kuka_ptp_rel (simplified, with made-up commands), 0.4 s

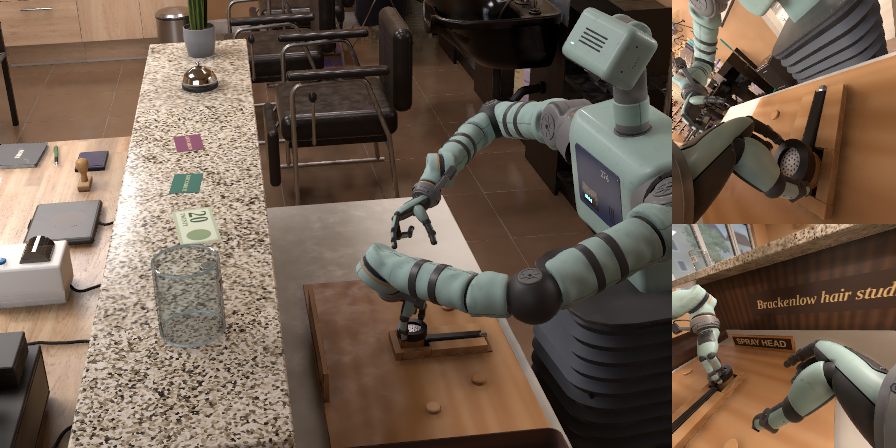R joints 14 76 -21 132 64 -28 87, 433 -181 908, 4 82 -57, 100 -5 0, 49, tips 12 -3 104, 13 81 106, 5 36 63. L joints 79 32 -66 69 142 -98 -56, 497 29 839, 0 0 -100, 69 73 0, 36, tips 13 -6 105, 13 -71 105, 5 -37 53. Torso joints 201. Camera 950 1540 1853, -18 -88 -45, -98 21 -3

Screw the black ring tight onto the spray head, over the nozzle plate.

R: PTP_REL {A1 -0.02, A2 0.03, A3 0.00, A4 -0.01, A5 0.01, A6 0.05, A7 -0.03}
R: GRIP(49.0)
L: PTP_REL {A1 -0.13, A2 0.32, A3 0.05, A4 0.72, A5 -0.76, A6 0.95, A7 0.77}
L: GRIP(33.9)
L: SET_thumb({thumb_x 0.4, thumb_y 17.0, thumb_z 1.7})
L: SET_index({index_x -0.5, index_y -16.0, index_z 2.0})
